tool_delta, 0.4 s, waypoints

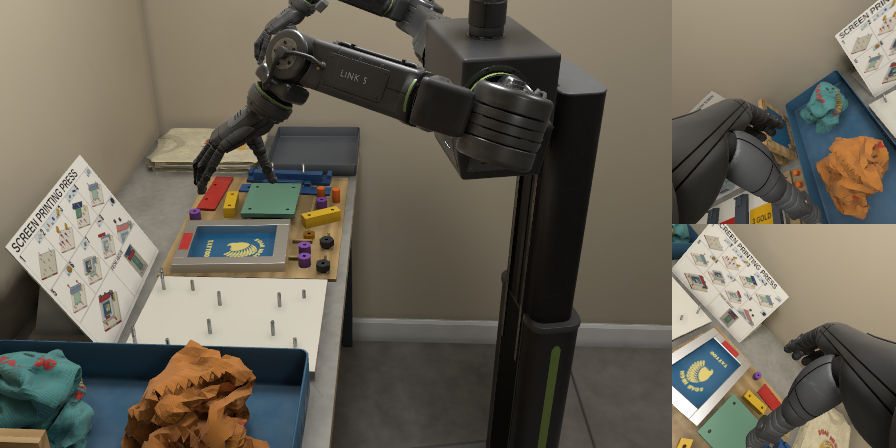R -133 502 1692, 0 100 0, -99 0 -13, 81, tips 13 -10 103, 18 89 104, 3 90 105, -11 90 102, -24 88 86. L -152 471 990, 0 100 0, 99 0 13, 81, tips 13 10 103, 18 -89 104, 3 -90 105, -11 -90 102, -24 -88 86. Base. Camera 962, -1 48 88, 100 2 0

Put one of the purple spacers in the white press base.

R500498499 L500502499500500500500 B480460582
